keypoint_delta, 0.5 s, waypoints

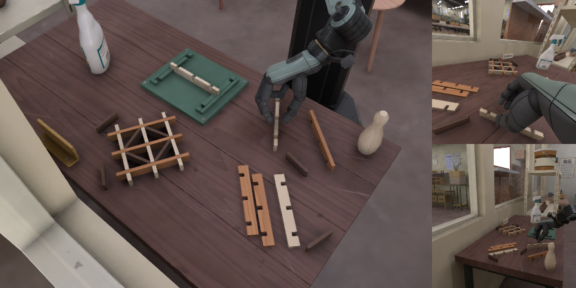R 139 716 614, -11 90 -42, -99 -6 13, 21, tips 19 36 149, 31 76 150, 9 76 150, -14 48 79. Base. Camera 777, -2 80 59, 100 2 0

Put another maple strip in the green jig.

R499536501505501498497501500t500501500i500500500m500499500r500500500 B500500500
